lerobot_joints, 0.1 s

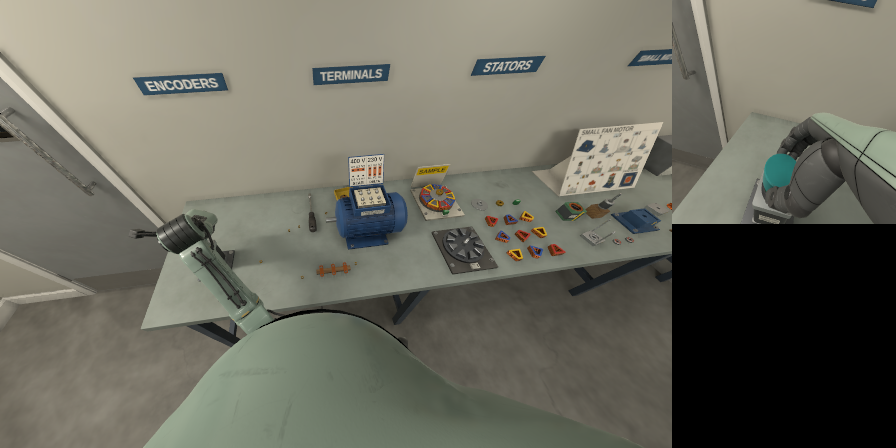R joints -36 22 114 -11 -94 49, 585 356 182, 7 41 -91, 99 -17 0, 48, tips 20 21 149, 31 88 150, 8 89 150, -14 51 68. Torso joints 610. Base. Camera 104 -14 783, 60 -12 -79, -19 -98 0
{"j1.pos": -35.9, "j2.pos": 21.9, "j3.pos": 114.4, "j4.pos": -11.3, "j5.pos": -93.8, "j6.pos": 48.8, "grip.pos": 42, "thumb_x.pos": 20.1, "thumb_y.pos": 21.1, "thumb_z.pos": 148.8, "index_x.pos": 30.7, "index_y.pos": 87.8, "index_z.pos": 149.9, "middle_x.pos": 7.9, "middle_y.pos": 89.2, "middle_z.pos": 150.0, "ring_x.pos": -13.5, "ring_y.pos": 50.6, "ring_z.pos": 67.7, "t1.pos": 610.2, "forward.pos": 0.0, "left.pos": 0.0, "turn_left.pos": 0.0}

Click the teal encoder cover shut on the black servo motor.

{"j1.pos": -35.7, "j2.pos": 20.3, "j3.pos": 113.8, "j4.pos": -10.6, "j5.pos": -91.3, "j6.pos": 49.0, "grip.pos": 29, "thumb_x.pos": 23.9, "thumb_y.pos": 65.2, "thumb_z.pos": 134.5, "index_x.pos": 28.1, "index_y.pos": 64.2, "index_z.pos": 143.9, "middle_x.pos": 7.0, "middle_y.pos": 65.8, "middle_z.pos": 141.6, "ring_x.pos": -13.5, "ring_y.pos": 50.7, "ring_z.pos": 67.6, "t1.pos": 610.3, "forward.pos": 0.0, "left.pos": 0.0, "turn_left.pos": 0.0}
